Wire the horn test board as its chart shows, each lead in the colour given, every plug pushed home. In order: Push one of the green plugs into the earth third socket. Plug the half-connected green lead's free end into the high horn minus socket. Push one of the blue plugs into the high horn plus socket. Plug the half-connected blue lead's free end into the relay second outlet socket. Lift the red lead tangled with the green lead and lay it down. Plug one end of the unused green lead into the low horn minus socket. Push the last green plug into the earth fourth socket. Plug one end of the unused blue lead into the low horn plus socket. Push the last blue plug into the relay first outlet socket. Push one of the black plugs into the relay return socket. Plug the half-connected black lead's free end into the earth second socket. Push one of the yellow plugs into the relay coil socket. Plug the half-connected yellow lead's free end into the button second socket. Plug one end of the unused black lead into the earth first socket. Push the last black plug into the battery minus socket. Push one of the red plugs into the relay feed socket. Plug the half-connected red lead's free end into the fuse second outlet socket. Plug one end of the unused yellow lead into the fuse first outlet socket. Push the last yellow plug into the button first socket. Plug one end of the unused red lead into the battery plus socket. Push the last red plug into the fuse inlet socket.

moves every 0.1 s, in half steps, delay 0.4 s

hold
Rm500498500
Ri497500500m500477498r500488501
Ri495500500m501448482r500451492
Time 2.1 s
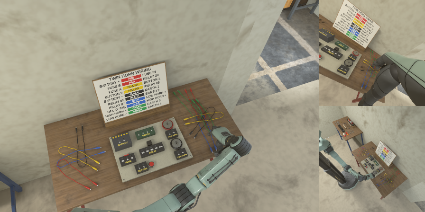C556 R586812397500600500476500597115t519487648i527625649m505626650r484626645e535791323

Ri493500499m502437455r502430465
Rm502455450r503442438
Rm502482466r503474446
hold
Rm500499493
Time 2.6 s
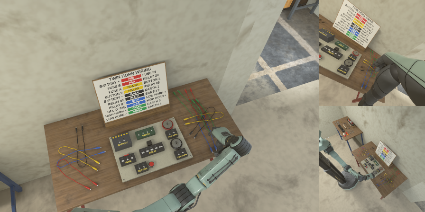C556 R586812397500600500476500597098t519487648i523624649m506583639r483590642e535791323

Ri500501500m500499494
R491502500t500503501i500497500
R478504498t500507501i500493500
R458510497500502500500t500510501i500491500
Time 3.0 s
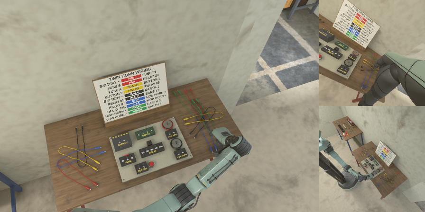C556 R586812397500600500476500597081t520487647i520621650m508553595r486548581e535791323

R435516496t500511500i500491500
R411522494500504500500t500510500i500490500
R396526495500504500500t500510500i500490498
R389528494498504501500t500510500i500490492
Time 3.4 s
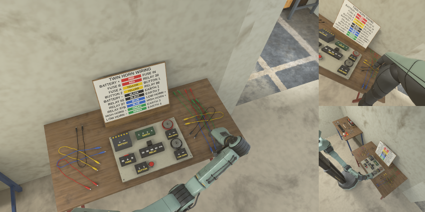C556 R583813396500600500476500597072t520492649i520615650m508552589r486548580e531795322

R386528494499504503500t500510495i501490486
R386530494499504503500t501511488i502491484
R386530494499504503500t501509484i502491489
R388528493498504501500t501507486i501491495
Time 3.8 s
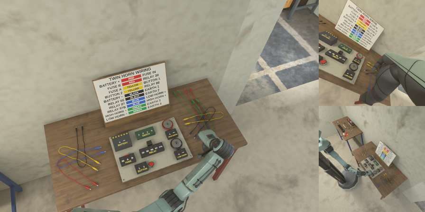C556 R563818395501600500479500598052t520506649i520601649m508552589r486548580e517810319

R388528493498504501500t501507491i501491499
R386530494t501509496i501495500
R389530494501504502500t501510499i501495500
R388528493501504502500i500495500
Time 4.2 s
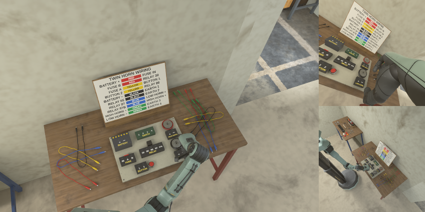C556 R538824393501600500483500599031t521520635i522588631m508552589r486548580e501822314

R388528493499504503500t500506500i500496500
R388528493498504501500t500501500
R388528493500504500500t500501500
R396526495t500502500
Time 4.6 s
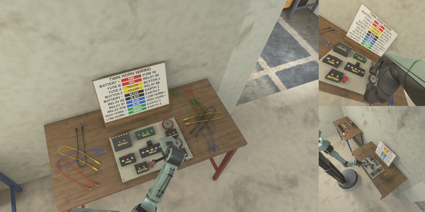C556 R513831392501600500486500599016t522530629i523580631m508552589r486548580e485830307

R410524495501502502500t500500499i500498499r500501499
R432518495501502502500t500503498i501495498m500500497r500500497
R455512496501502502500t500500499i500499500m500501500r501500500
R477506499t500501501i500502501r500500501
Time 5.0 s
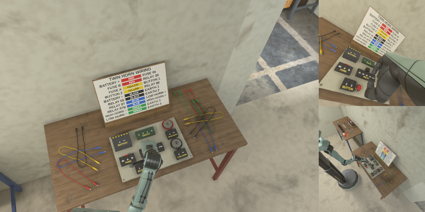C556 R489837390501600500489500599011t522534629i523577631m508552589r486548580e473835298

Rt500500501
Rm500500501
hold
hold
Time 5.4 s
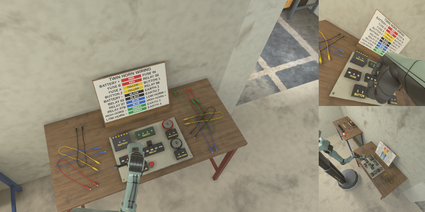C556 R475840389501600500491500600009t522536628i524575630m508552588r487548579e468836293

B500500498
B500500494
B500500488
B500500482
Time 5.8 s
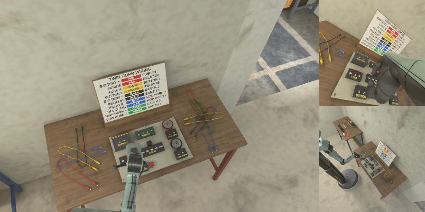C556 R475840389500600500491500600009t522536629i524577631m508553589r486548580e468836293

B500500476
B500500470
B500500465
B500500461
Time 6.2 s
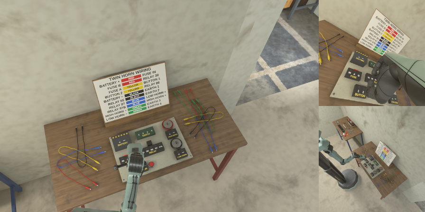C556 R478840389500600500493500600009t522536629i524577631m508553589r486548580e470836293

R503500501 B500500456
B500500451
B500500447
B500500444
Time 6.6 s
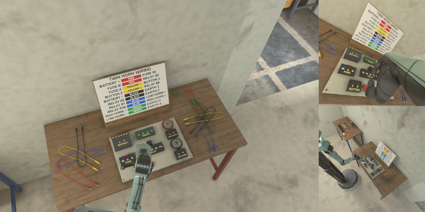C556 R491840387500600500503500600009t522536629i524577631m508553589r486548580e474836293

B500500440
B500500437
B500500435
B500500433
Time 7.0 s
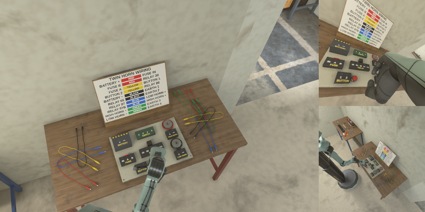C556 R512840383500600500518500598009t522536629i524577631m508553589r486548580e480836292

B500500432
B500500431
B500500431
B500500431
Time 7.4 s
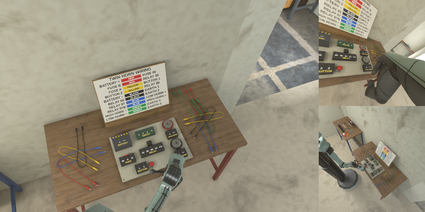C556 R536840372500600500537500593009t522536629i524577631m508553589r486548580e488836289

B500500432
B500500433
B500500435
B500500437
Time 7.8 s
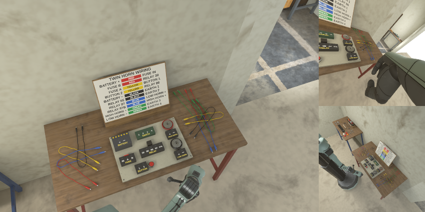C556 R559840355500600500555500583009t522536629i524577631m508553589r486548580e495836284

B500500439
B500500442
B500500446
B500500450
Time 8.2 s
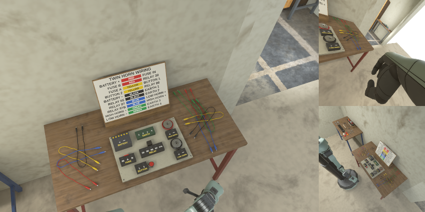C556 R578840334500600500571500570009t522536629i524577631m508553589r486548580e500836278

B500500455
B500500459
B500500464
B500500469
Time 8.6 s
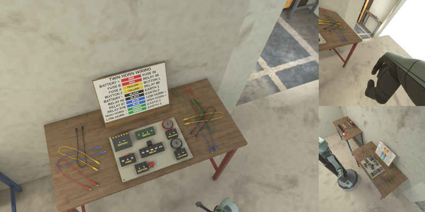C556 R590840314500600500582500557009t522536629i524577631m508553589r486548580e504836273

R498500501 B500500475
B500500481
B500500487
R499498503 B500500492
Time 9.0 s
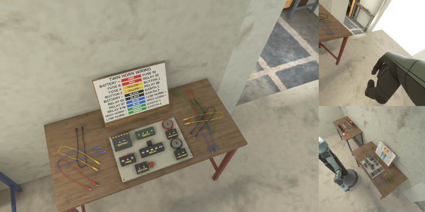C556 R597840299500600500588500547009t522536629i524577631m508553589r486548580e506836269

B501500497
B505500500
B510500501
R503502501 B517500501
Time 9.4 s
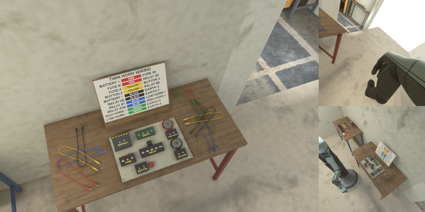C556 R599840292500600500591500542009t522536629i524577631m508553589r486548580e506836267

B523500500
B529500500
B534500500
B540500500
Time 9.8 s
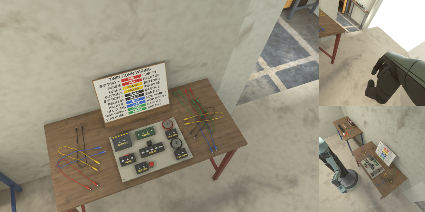C556 R601840294501600500591499542009t522536629i524577631m508553589r486548580e510836269

B545500500
B549500500
B553500500
B556500500
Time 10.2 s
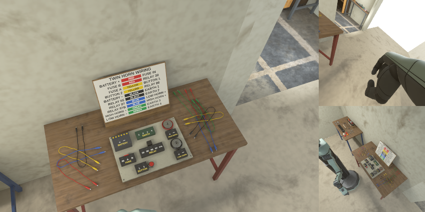C556 R613840301501600500591499542009t522536629i524577631m508553589r486548580e522836277

B559500500
B561500500
B563500500
B564500499
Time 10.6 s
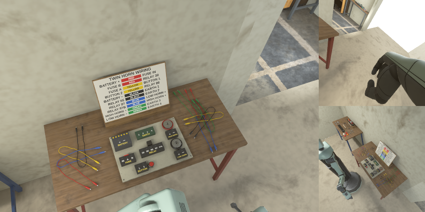C556 R631840313500600500591500542009t522536629i524577631m508553589r486548580e541836290

B565500499
B564500500
B564500500
B562500500
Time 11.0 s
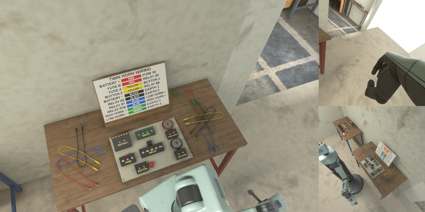C556 R654840328500600500591500542009t522536629i524577631m508553589r486548580e565836305

B560500500
B558500500
B555500500
B551500500
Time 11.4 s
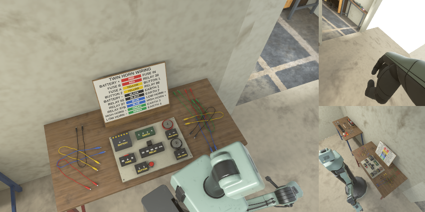C556 R678840344500600500591500541009t522536629i524577631m508553589r486548580e588836320

B547500500
B543500500
B537500500
B532500500
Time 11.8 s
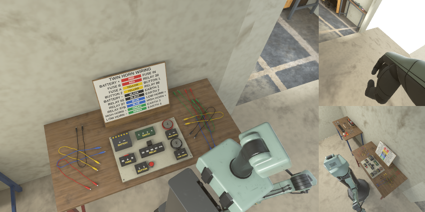C556 R699840357500600500591500541009t522536629i524577631m508553589r486548580e608836333

B526500500
B521500500
B514500500
B508500500
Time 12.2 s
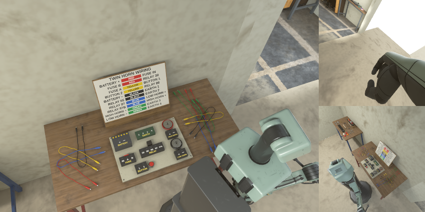C556 R714841367500600500591500541009t522536629i524577631m508553589r486548580e623836343

hold
R497498499500500500500 B500500504
B500500509
B500500516
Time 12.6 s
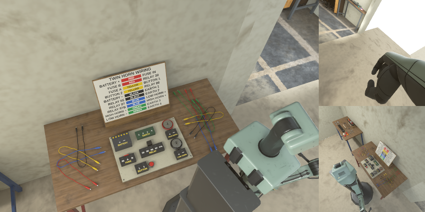C556 R721841372500600500591500541009t522536629i524577631m508553589r486548580e628836346

B500500521
B500500527
R498500501 B500500532
B500500536
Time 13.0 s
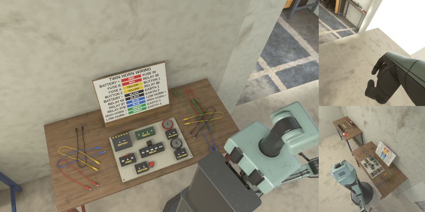C556 R720840374500600500590500543009t522536629i524577631m508553589r486548580e628836347

B500500541
B500500545
B500500550
B500500553
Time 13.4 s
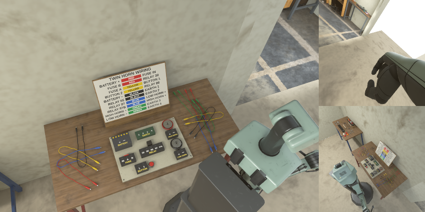C556 R716840385500600500586500551009t522536629i524577631m508553589r486548580e627836351

B500500557
R498500501 B500500560
B500500563
B500500565
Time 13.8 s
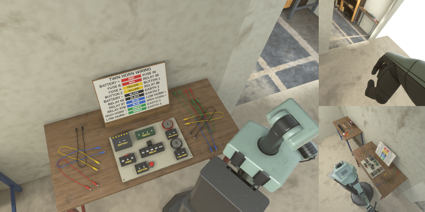C556 R707841403500600500578500563009t522536629i524577631m508553589r486548580e623836356

B500500566
B500500568
B500500569
B500500570
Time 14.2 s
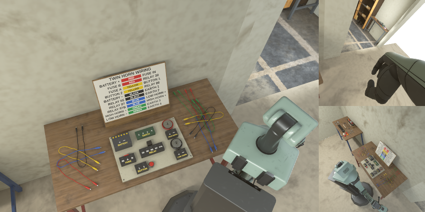C556 R692841423500600500565500576009t522536629i524577631m508553589r486548580e618836362

B500500570
B500500569
B500500568
R500498500 B500500567
